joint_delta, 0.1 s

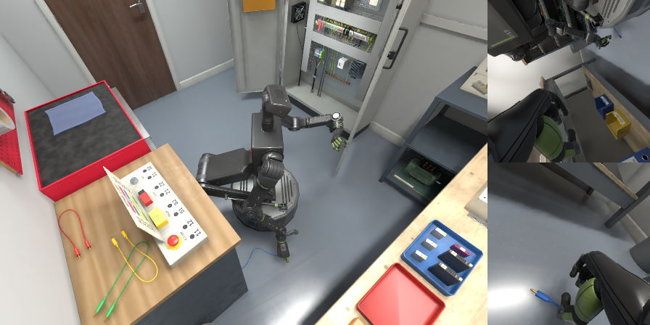R joints -27 13 2 68 -38 -41 118, 138 -426 73, 7 2 -100, 12 -99 -1, 18, tips 17 24 107, 17 70 108, 6 44 74, -10 40 66, -21 39 59. L joints 36 25 -18 88 106 -84 -141, 506 71 594, 55 -78 -30, 82 57 1, 15, tips 17 -26 106, 17 -68 108, 6 -44 74, -10 -40 66, -22 -39 60. Torso joints 22. Base. Camera -15 -918 1724, -8 62 -78, 100 4 -7

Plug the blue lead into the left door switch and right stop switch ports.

R531497477430463518553499t499500500i500499500m500500500r500500500l499500500 L499500500499500500498501t500500500i499500500m500500500l500500500 T501 B500500500
